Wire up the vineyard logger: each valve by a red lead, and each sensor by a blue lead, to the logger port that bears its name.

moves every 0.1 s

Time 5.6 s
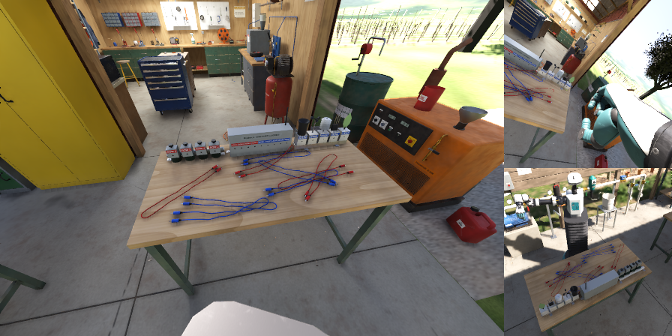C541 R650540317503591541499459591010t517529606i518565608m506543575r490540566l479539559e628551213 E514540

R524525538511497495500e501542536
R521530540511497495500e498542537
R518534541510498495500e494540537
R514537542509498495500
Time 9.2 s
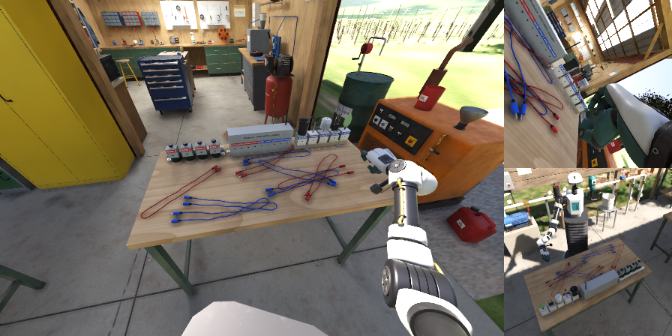C541 R621616394522575563460448576010t517529606i518565608m506543575r490540566l479539559e583604277 E514540

E477505
E445512
E413518
E391523
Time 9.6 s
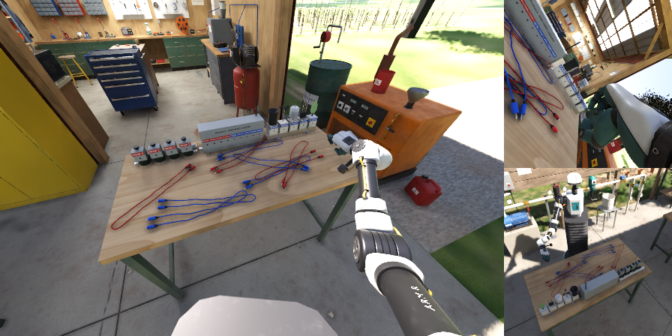C544 R581615417507575566444448565010t517529606i518565608m506543575r490540566l479539559e570603295 E501543

E388524
E406520
E439513
hold
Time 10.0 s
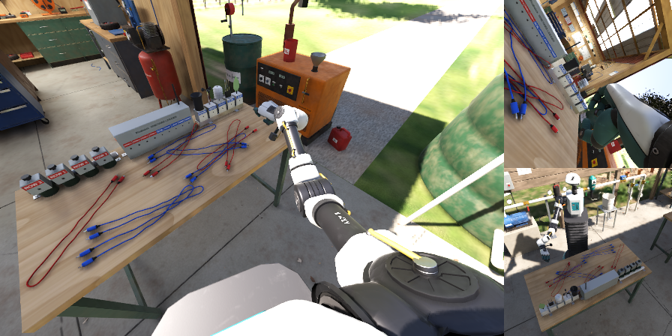C549 R508614434482575564425448540010t517529606i518565608m506543575r490540566l479539559e542601316 E479548

hold
hold
hold
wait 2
R499487499
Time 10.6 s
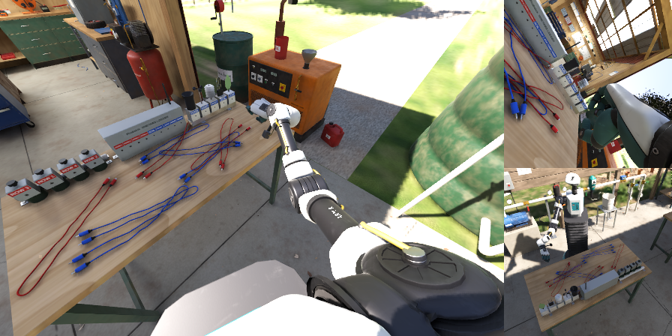C549 R503614434481575564424448538010t517529606i518565608m506543575r490540566l479539559e540601317 E478548

R499475499
R499460499
R499454498
R499453498
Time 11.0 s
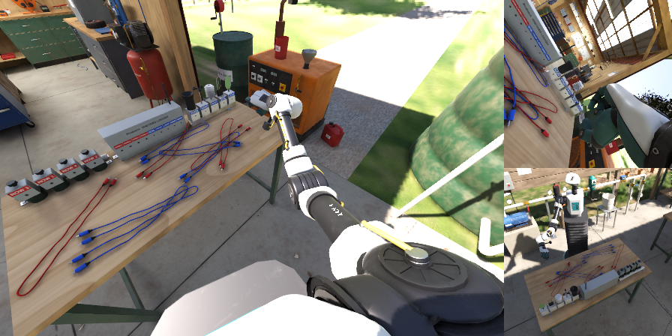C549 R503602434481575564424448538010t517529606i518565608m506543575r490540566l479539559e540598319 E478548

R499458498
R500472498
R500486499
hold
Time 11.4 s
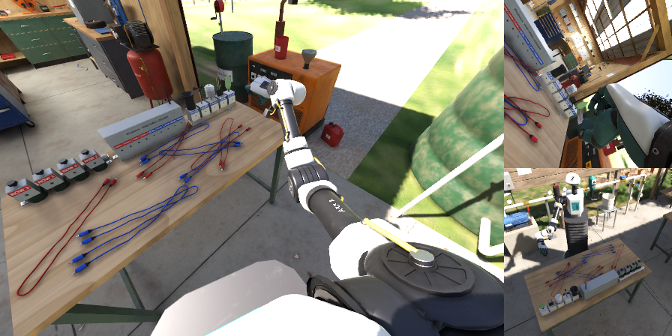C549 R503591434481575564424448538010t517529606i518565608m506543575r490540566l479539559e539595322 E478548

hold
hold
B501499501
B506498505
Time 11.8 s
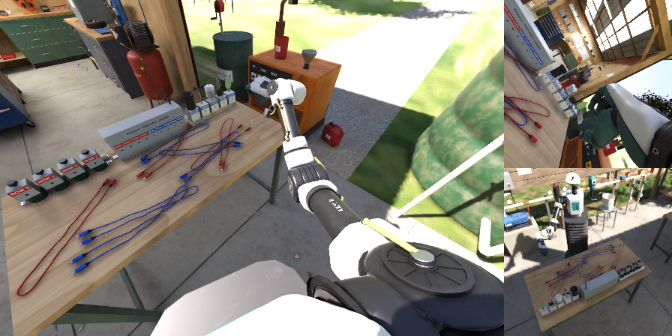C549 R503591434481575564424448538010t517529606i518565608m506543575r490540566l479539559e539595322 E478548

B512495510
B519492516
R498501502 B526489522
B532488527
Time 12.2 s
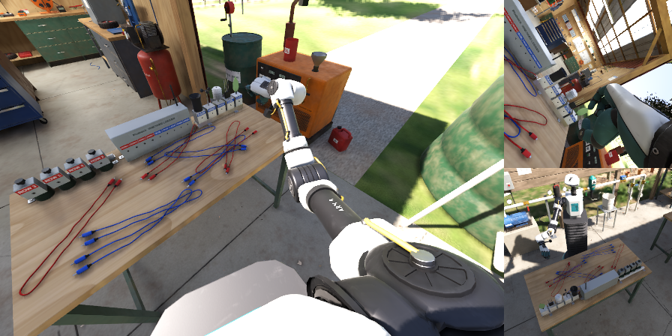C549 R503591435481574564424448538010t517529606i518565608m506543575r490540566l479539559e540595321 E478548

B537486531
B541484534
B544483537
B547482539
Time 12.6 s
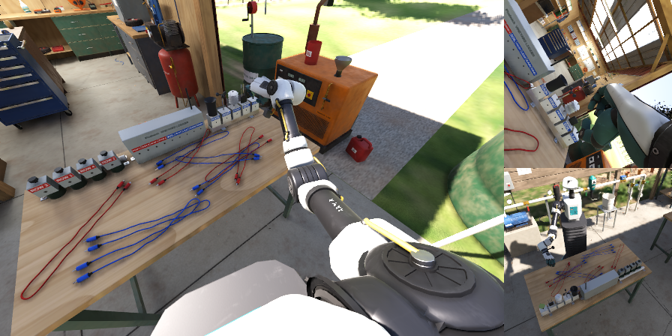C549 R503591434481575564424448538010t517529606i518565608m506543575r490540566l479539559e540595319 E478548

B548482540
B549481541
B548482542
B547482540
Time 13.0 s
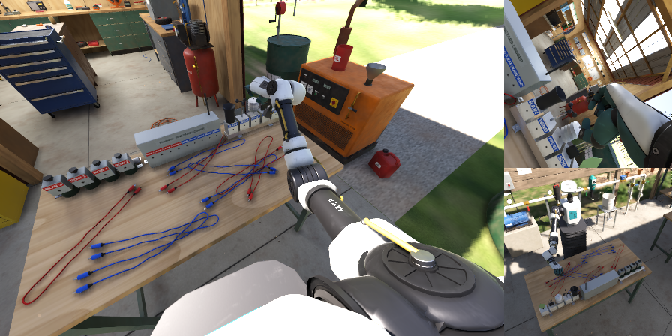C549 R502591434481575564424448538010t517529606i518565608m506543575r490540566l479539559e540595318 E478548

B544483537
B542484535
B537486531
B533487528
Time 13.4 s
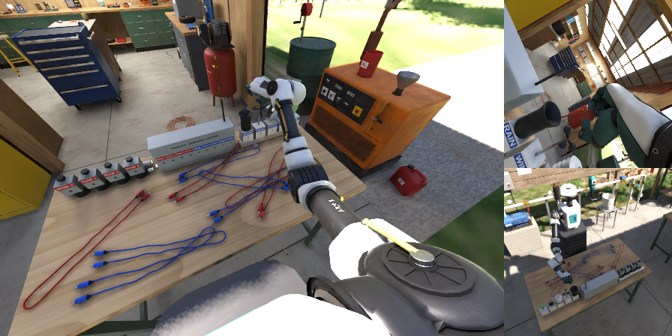C549 R503591434481575564424448538010t517529606i518565608m506543575r490540566l479539559e540595319 E478548

B526489523
B520492517
B513495511
B507497505
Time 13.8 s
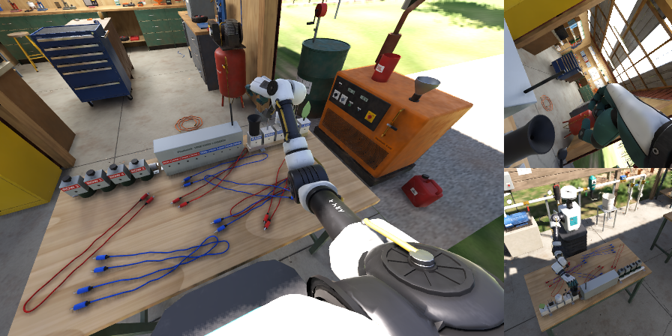C549 R503591433481575564424448538010t517529606i518565608m506543575r490540566l479539559e539595320 E478548

hold
hold
hold
hold
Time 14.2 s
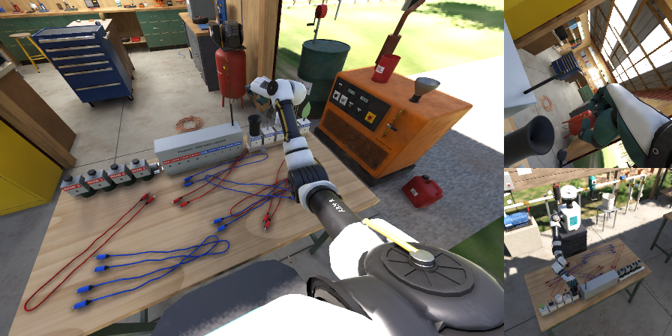C549 R503591434481575564424448538010t517529606i518565608m506543575r490540566l479539559e539595322 E478548

hold
hold
hold
hold
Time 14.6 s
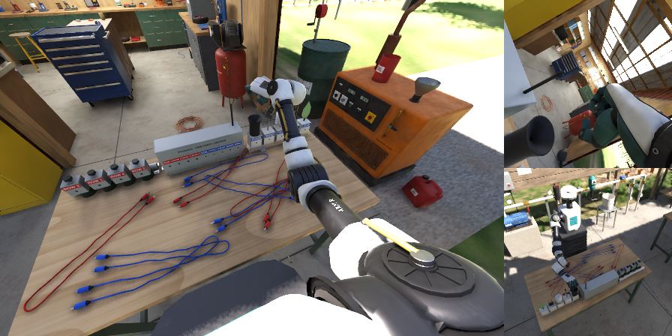C549 R503591434481575564424448538010t517529606i518565608m506543575r490540566l479539559e539595322 E478548

hold
hold
R504499488499500500500t500502500i500498500
R509500477498500499500m500500499
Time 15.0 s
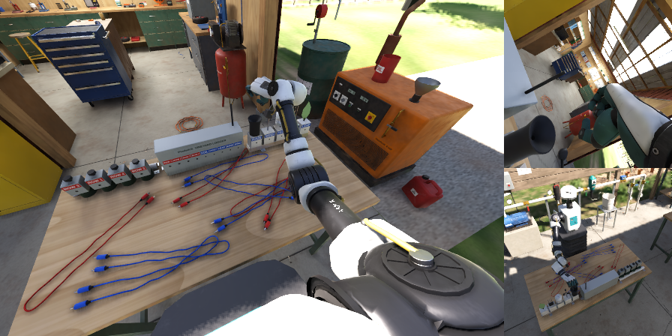C549 R504591432481575563424448539009t517530606i518564608m506543575r490540566l479539559e540595321 E478548

R515503464496501499500t500504499i500496499m500500497r500500497l500500498
R519507456494501498500t500501500i500499500m500501500r501500500l500499500
R522515451491502497500t500502499i500497499m500500499r500500499l500500499
R522523450487502497500t500499500i500499500m500500502r500500501l500500501
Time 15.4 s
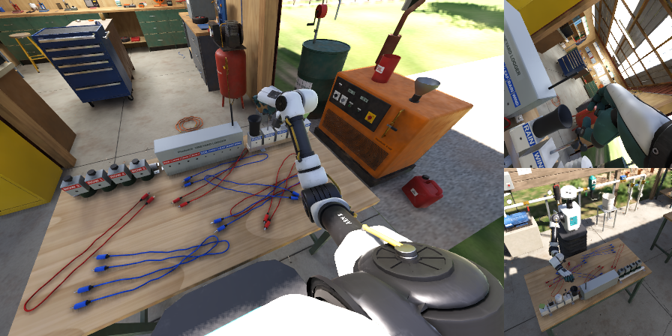C549 R511596416484581557423454544005t517533606i518561607m506543573r490540565l479539559e550606313 E478548

R520534456483503496500t500502499i500497499m500500499r500500499l500501499
R517542465481503495500t500499500i500499500m500500501r500500501l500500501
R513550476478503495500t500503499i500497499m500500499r500500499l500500499
R508554486477504495500t500500501i500501501m500500501r500500501l500500501
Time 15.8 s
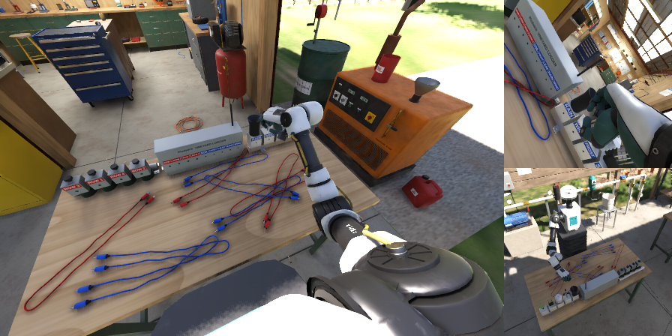C549 R518613403492593535423472557003t517534605i518559607m506543573r490540565l478539558e558611306 E478548

R504556496477504495500
R501555502478504495500
R499551507481503496500
R498546508484503497500
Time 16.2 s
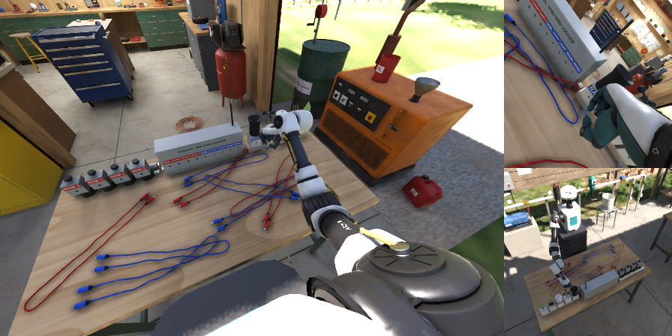C549 R519635403498600508425493566004t517533606i518561608m506543574r490540566l478539559e550610309 E478548

R498538507489502498500
R498530504494501499500
R499517501498500499500
hold
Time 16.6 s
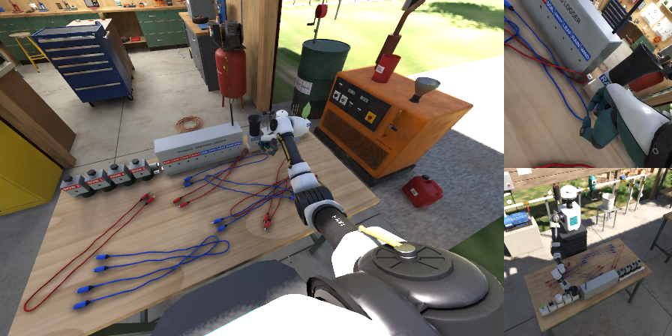C549 R519646405500600500426500567004t517533606i518561608m506543574r490540566l478539559e545607312 E478548

hold
R499497499
hold
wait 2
R499498500
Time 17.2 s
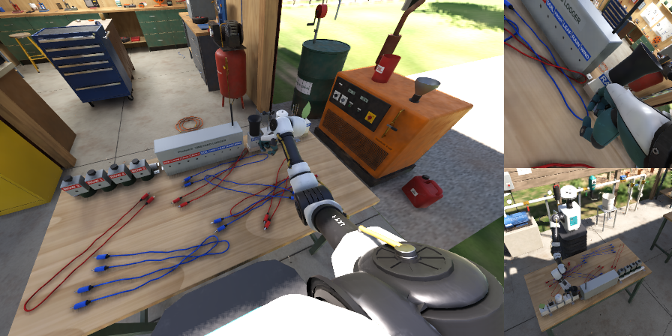C549 R519646405500600500426500567004t517533606i518561608m506543574r490540566l478539559e545607312 E478548

hold
hold
hold
R499508499500502500500
R498519499500504500500
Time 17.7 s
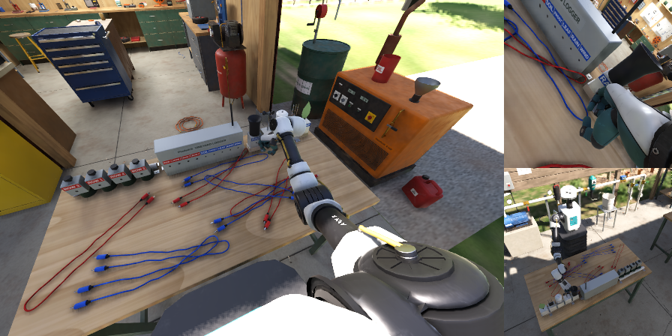C549 R519646406500600500426500567004t517533606i518561608m506543574r490540566l478539559e544607312 E478548

R498527499500506500500
R498525499500505500500
R499519499500504500500
R500512499
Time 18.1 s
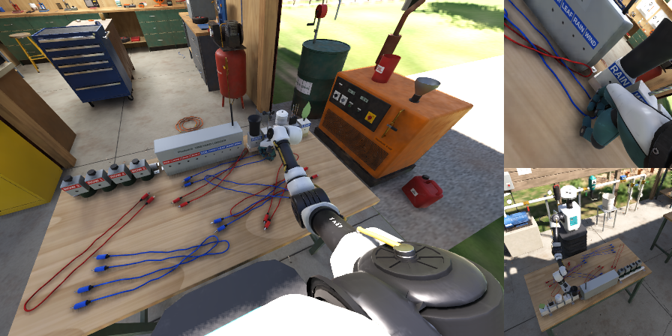C549 R518656405500600499430500572004t517533606i518561608m506543574r490540566l478539559e543609311 E478548

R500505499
R500502498
hold
Rt500505500i500495500
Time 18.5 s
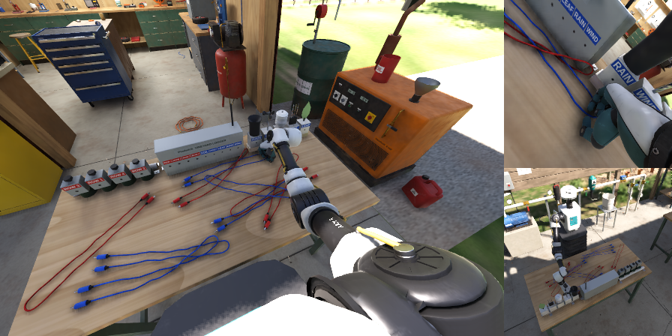C549 R518658406500600500431500572004t517533606i518561607m506543574r490540566l478539559e542609311 E478548

hold
hold
Ri500496501
Ri500496501
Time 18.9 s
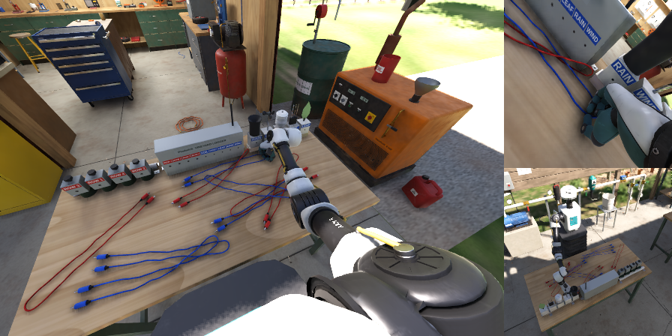C549 R518658406500600500431500572000t518538606i519556607m506543574r490540566l478539559e542609311 E478548

Rt500501500i501496500
R500501498t500503500i500496500
Rt500504500i501496499
Rt500504500i500496500
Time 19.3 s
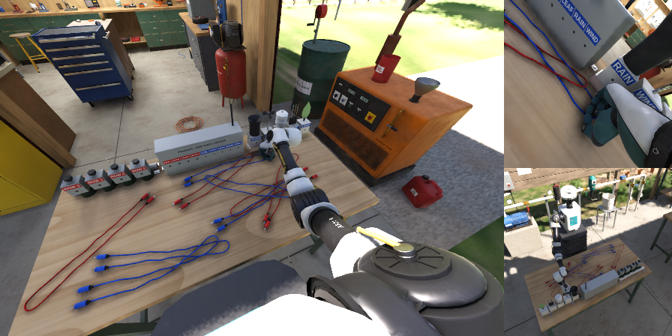C549 R518658406500600500431500572000t518539607i519553608m507543574r490540566l478539559e542609311 E478548

Rt500502499i500498499
R500500498t501504497i501495497m500500498r500500498l501500498
R500499498t501505497m500500497r500500497
R500495498m500500497l501500497
R500492498m500500497r500500497
